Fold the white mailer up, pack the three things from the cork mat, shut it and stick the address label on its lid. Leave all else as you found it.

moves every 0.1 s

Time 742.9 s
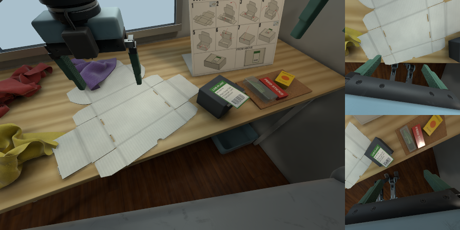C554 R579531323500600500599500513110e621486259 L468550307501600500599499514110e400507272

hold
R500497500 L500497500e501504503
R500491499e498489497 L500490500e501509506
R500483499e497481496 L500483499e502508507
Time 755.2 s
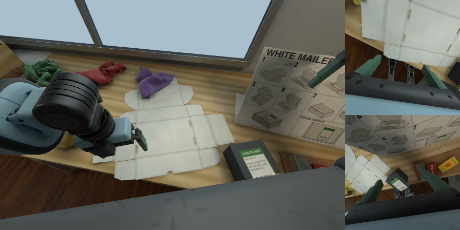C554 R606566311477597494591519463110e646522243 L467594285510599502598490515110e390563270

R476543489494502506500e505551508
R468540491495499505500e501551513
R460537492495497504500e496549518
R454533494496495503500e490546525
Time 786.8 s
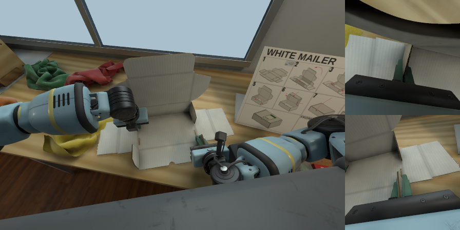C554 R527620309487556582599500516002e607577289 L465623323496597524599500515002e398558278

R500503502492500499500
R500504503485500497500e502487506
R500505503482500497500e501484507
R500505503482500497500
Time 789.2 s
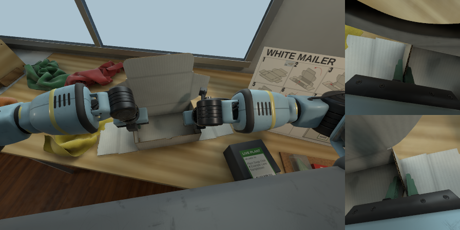C554 R523622333492587550599500516020e604564297 L465623323496597524599500515002e398558278

hold
R501506500502500500480
hold
hold
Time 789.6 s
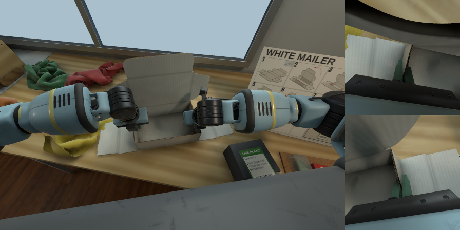C554 R523622333492586550599500516003e604564297 L465623323496597524599500515002e398558278

hold
hold
hold
L500509499500501500518
hold
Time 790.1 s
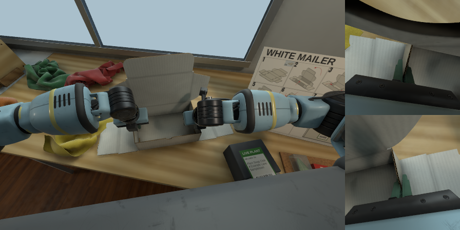C554 R523622333492586550599500516002e604564297 L465623323497597524599500515010e398558278

hold
hold
L496496496
L496473490
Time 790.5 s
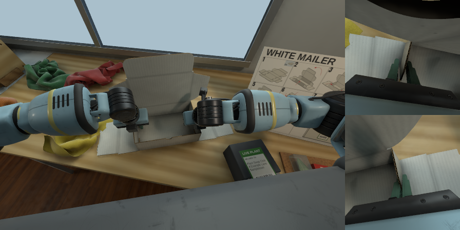C554 R523622333492586550599500516002e604564296 L465623322496597524599500515020e397558278

L498453488500500499524e489476499
L494450487500500498500e486472496
L482459489499500496500e476479486
L468471492499500493500
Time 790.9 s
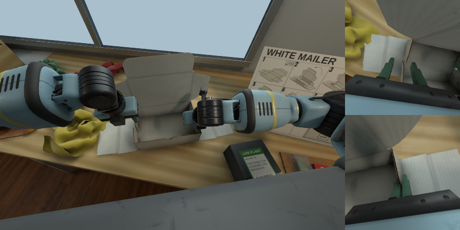C554 R523622332492586550599500516002e604564296 L460602316501597524599495514044e390548275

L456482495499499491500
L449489498499499491500
L447498501499500493500
L446507506498500495500e473499461
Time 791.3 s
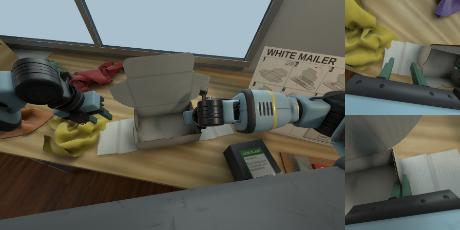C554 R523622332492586550599500516002e604564296 L441598315512597523598485515044e373547257

R500506500 L447513511498500497500e481500469
L446516514498500499500e487501477
L458514511e492501485
L480506506
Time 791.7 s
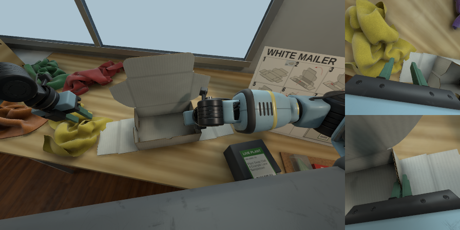C554 R524622332492586550599500516002e604564296 L418604320514597520597482515044e367547246

L496501502500500500500
hold
hold
L495521504499500503510
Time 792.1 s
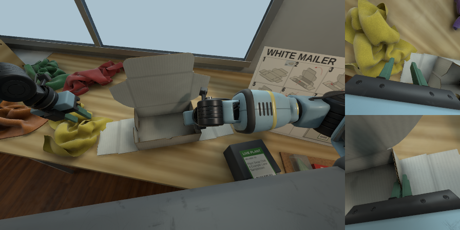C554 R523622332492586550599500516002e604564296 L417605321514597520597483515044e366547246

L490540507499500506500
L492543505499500506500
L497533503500500505500
L500521501500500503500
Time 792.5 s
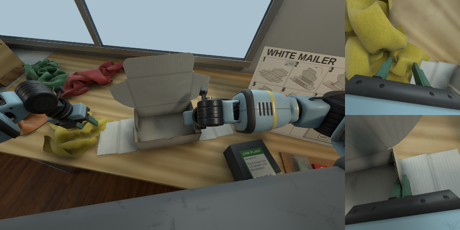C554 R523622332492586550599500516002e604564296 L415621322506598519598491515054e369553249

L500511500
L500505500
hold
hold
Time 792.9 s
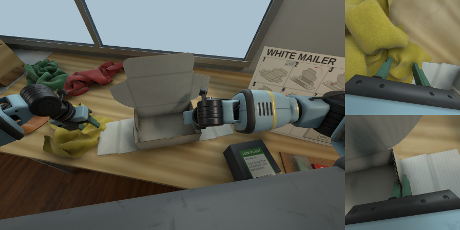C554 R523622332492586550599500516002e604564296 L415623322506598519598491516054e369554249

L500501500500500500490
L500501500500500500490
L500500501500500500490
L500500501500500500490
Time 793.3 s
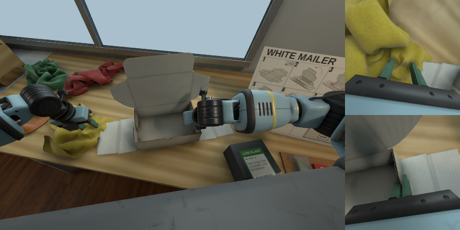C554 R523622332492586550599500516002e604564296 L415623322506598519598491515035e369554249

hold
hold
L500500500500500500490
L500500500500500500490
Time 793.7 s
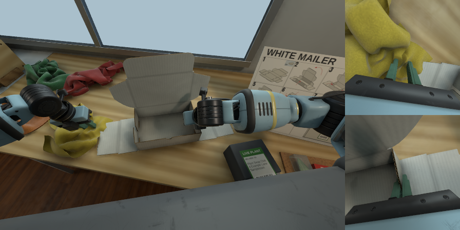C554 R523622332492586550599500516002e604564296 L415623322506598519598491515024e369554249

L500500501500500500490
L500500501500500500490
hold
hold
L499501500499500500493
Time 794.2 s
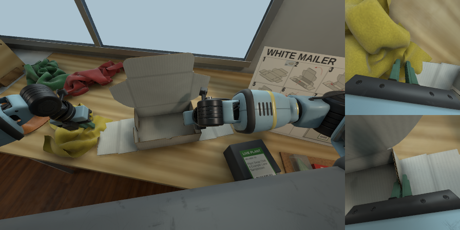C554 R523622332492586550599500516002e604564296 L415623322506598519598491515014e369554249

L499501500499500500493
L500501501500500500493
hold
hold
hold
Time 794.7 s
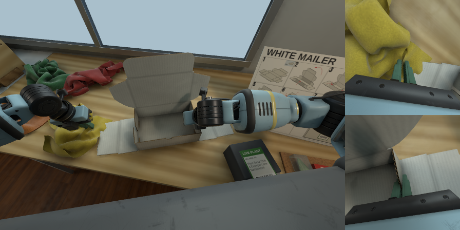C554 R523622332492586550599500516002e604564296 L415623322506598519598491515005e369554249

hold
L500500500500500500495
hold
hold
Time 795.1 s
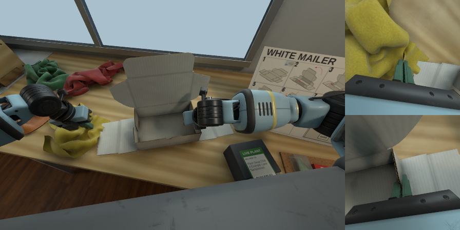C554 R523622332492586550599500516002e604564296 L415623322506598519598491515002e369554249

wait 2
L499500501
L495497501
L490494502
L484494503
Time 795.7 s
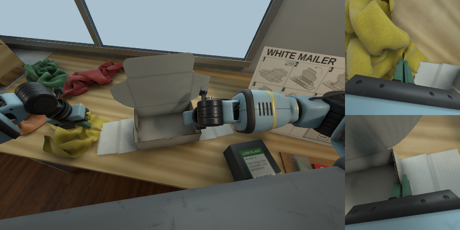C554 R523622332492586550599500516002e604564296 L412621322506598519598491515002e369554248

L481497504e496494495
L484499503
hold
hold
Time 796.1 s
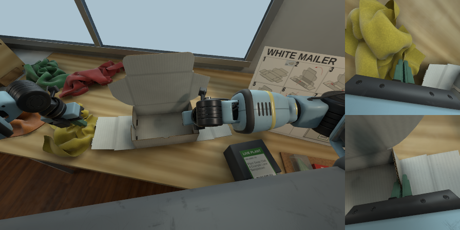C554 R523622332492586550599501515003e603565297 L408620323506598519598491516002e368552247

hold
hold
hold
hold
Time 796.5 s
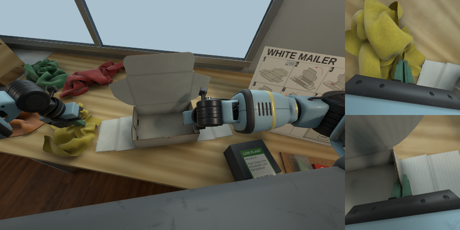C554 R523622332492586550599500515002e604564297 L408620323506598519598491515002e368552247

L501502500
L501505500500500500532
hold
L500501501
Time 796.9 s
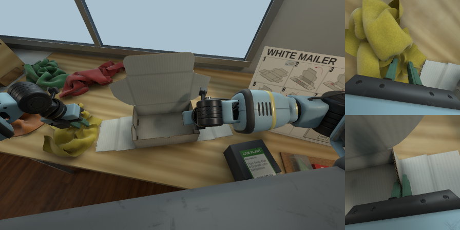C554 R523622332492586550599500515002e604564297 L408621323506598519598491515033e368552247

hold
L501496500
R501506501 L504478497500500498500
R499506501501500500500 L510461492500500496466
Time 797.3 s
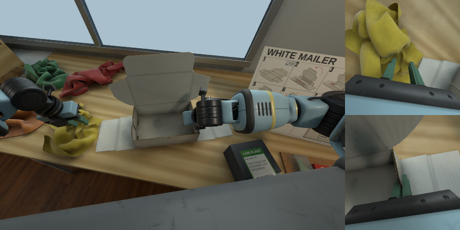C554 R523622332493586550599500515002e603564297 L409615322508598519598489516034e367551246

R499506501501500503500 L520463485501501491500
R500506501501500506500 L528476481502501486500
R500506501500500507500 L527496483502501484500
R500505501500500507500 L521513489502501485500
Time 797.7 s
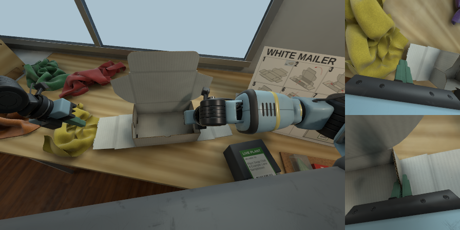C554 R523622332486586549599508515002e606565295 L419608315527594522594470514000e364549239

R500505501500500507500 L513526496502501486500e498508490
R499505501500500506500 L508530500501500489500
R499505501501500504500 L503521501501500494500
hold
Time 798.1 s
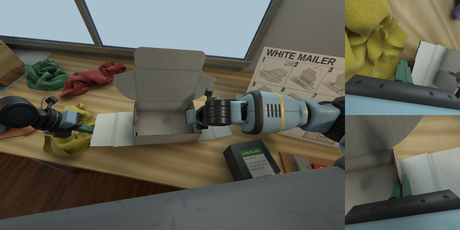C554 R523622332481585548598514515002e609565293 L422618314539589523590458512000e364553237

hold
hold
L512504503501500491500
L522505506502499483500
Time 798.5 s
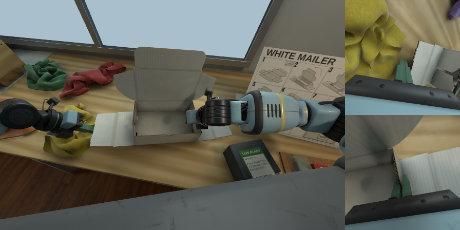C554 R523622332481585548598514515002e609565293 L426619315546585524586450512000e364554236

R499505501501500499500 L519494505503499484500
R499506501502500496500 L511480503505498489500
R499506501502499494500 L511478502506496491500
R499506501502500492500 L513482502507495492510
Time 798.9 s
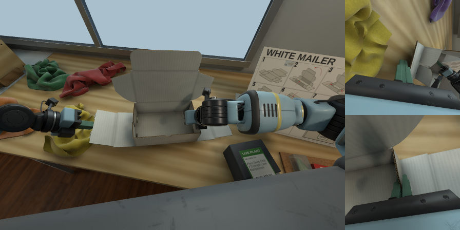C554 R522622333486586549599508515003e607565294 L432612316559574533576435511000e363555233

R499506501502500492500 L518484503508494493508
R500506500502500493500 L521484503508493494524
L522483503508492494500
L522482503509492494538
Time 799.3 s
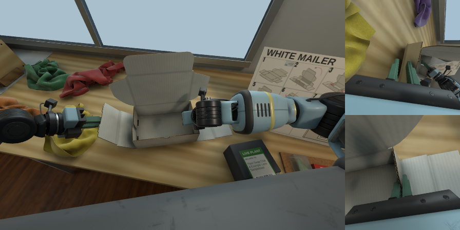C554 R522622333492586551599500515003e603565296 L440604317560564548568428510027e362555231

L525485503508494494500
L530488504505495495522
L535493505502497498500e508510521
Re499500501 L538496505501499500510
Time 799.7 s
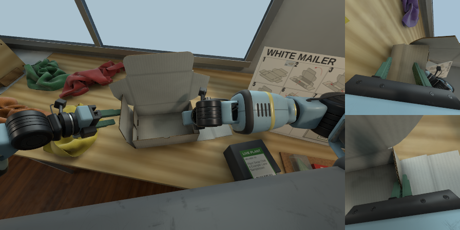C554 R522622333492586551599500515002e603565296 L454599319560557556564424509063e364558235

L537501505500500502500
L533506505499500504512
L529514504498501510500
L525519504498501516488
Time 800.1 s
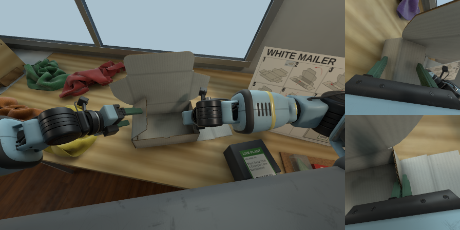C554 R523622333492586551599500515002e603565297 L468603321554564555571431510076e372565248

L517525503496500528500
R500507500 L507528501494500538479e539496552
L502528500494501536500e539493546
L501527500495501528484e533498533
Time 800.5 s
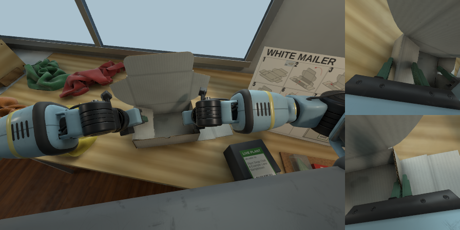C554 R523622333493586551599499514002e603565297 L469612322515585551596474514044e386564267

L496524499496500517500
L495520499497501509490
L492518500499501511490
L492515501500500514482
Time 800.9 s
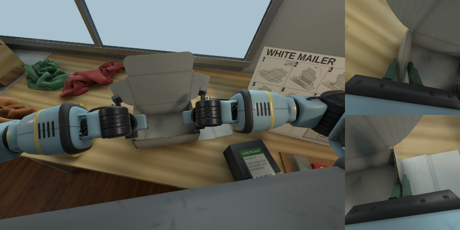C554 R523622333493586551599500514002e603565297 L467618321501587549599491514028e393565272

L491508500500500510500
L489507500499500505490
L488507500499500503490
L489507500499500503490
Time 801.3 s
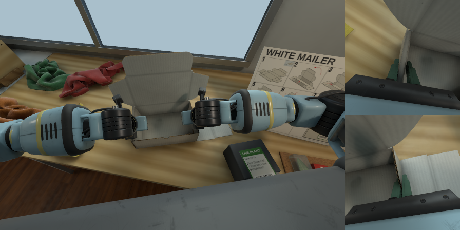C554 R522622333493586551599500514002e602565297 L465618321496586551599497513019e393565273

L491507500498499503490
L492507500498499504491
L493507500499500504492
L495507501499500503494
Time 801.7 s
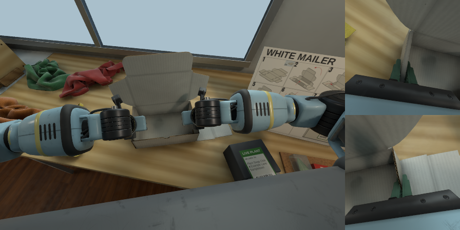C554 R522622333493586551599500514002e602565297 L464618321495586551599498514010e393564273

L495507501498500503494
L496507501498500501495
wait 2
L497511501
L498514500
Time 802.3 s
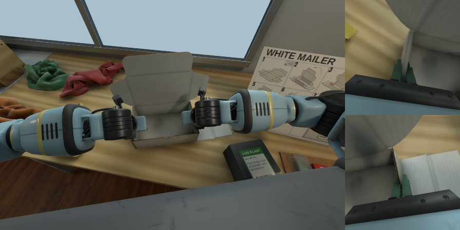C554 R522622333493586551599500514002e602565297 L464618321493586551599500514009e394564273

L498515500
L498515500499500500510
L499515500499500500504
L500511502
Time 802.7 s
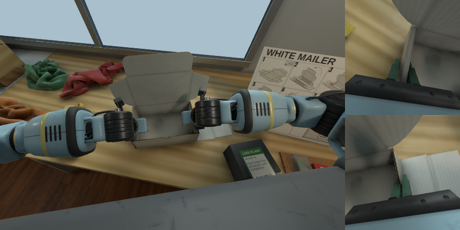C554 R522622333493586551599500514002e603565297 L464621321493586550599500514013e394566273

L500507502
L499511502e500501500
L499516502
L498521502
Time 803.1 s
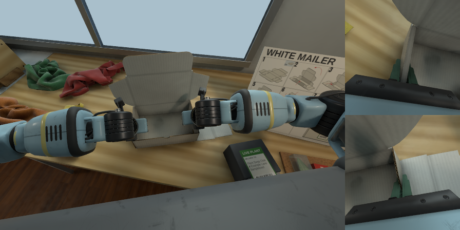C554 R522622333493586551599500514002e603565298 L464621321494587550599499513013e394565273

L498521502
L498520502500499502487
L497519503
hold
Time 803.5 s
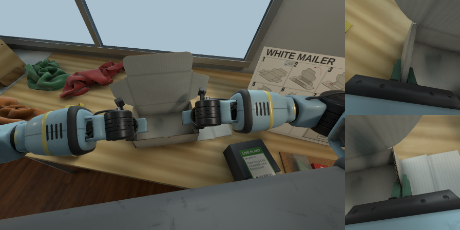C554 R522622333493586551599500514002e603565298 L464622321494588548599499514010e394566274

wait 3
L497508503
L496500502
L496498502
L497497502
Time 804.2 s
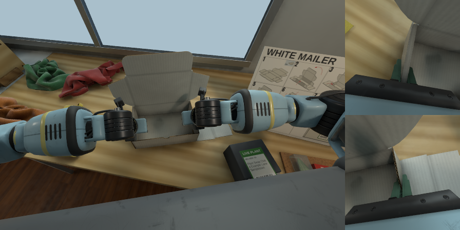C554 R522622332493586551599500514002e603564297 L464621320493588547599500514009e394565273

L497498502503500500500
hold
hold
R501507500 L497503502
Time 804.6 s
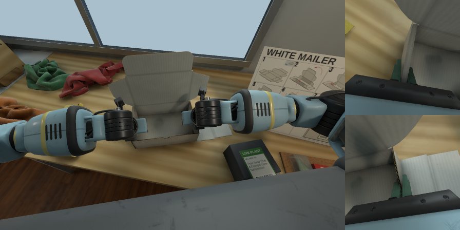C554 R522622332492586551599500515002e603564297 L464621320493588547599501514009e394565273

L497507502503500500510
L496506502502500502504
L496507502502500504500
L496511501
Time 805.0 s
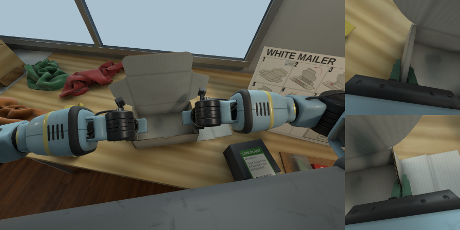C554 R522622333493586551599500514002e602565297 L464621321491587548599503514013e395566274

L497514501
L497517501e500504498
L497519501
hold
